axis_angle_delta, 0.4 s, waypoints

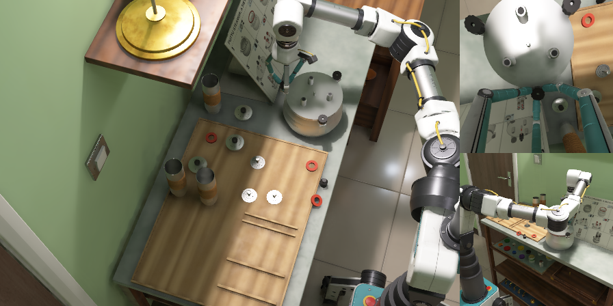R 513 -469 134, 0 0 -100, 69 73 0, 23, tips 0 -16 197, 19 9 199, -14 8 198. Base. Camera 287 607 1747, 17 -44 -88, -96 -29 -4

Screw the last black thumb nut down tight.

position: 0.0 0.0 0.1; rotation: -0.13 -0.14 -0.98 0.1; gripper: 2.6; thumb: 0.0 -0.1 0.0; index: 0.1 0.1 0.0; middle: -0.2 0.0 0.0
base: 0.0 0.0 0.0
